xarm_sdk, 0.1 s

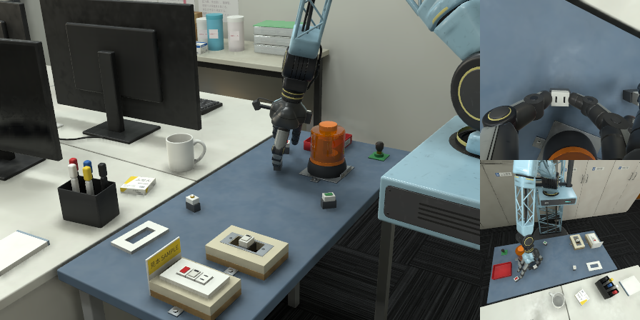R 677 -216 53, 21 6 -98, 41 -91 3, 22, tips 0 -24 175, 30 117 163, 0 22 177, -30 114 166. Camera -152 989 685, 57 -71 -40, -79 -61 -4
arm.set_servo_cartesian([676.9, -215.7, 52.9, 178.1, -12.4, 24.7])
arm.set_gripper_position(125)
arm.move_thumb(0.0, -23.7, 174.9)
arm.move_index(30.3, 117.3, 162.9)
arm.move_middle(0.0, 22.0, 177.2)
arm.move_ring(-30.3, 114.4, 165.7)

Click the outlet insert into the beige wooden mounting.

arm.set_servo_cartesian([658.4, -180.3, 65.8, 178.1, -12.4, 23.2])
arm.set_gripper_position(41)
arm.move_thumb(0.0, -6.2, 169.1)
arm.move_index(30.3, 109.3, 168.9)
arm.move_middle(0.0, -4.6, 166.3)
arm.move_ring(-30.3, 109.4, 168.7)
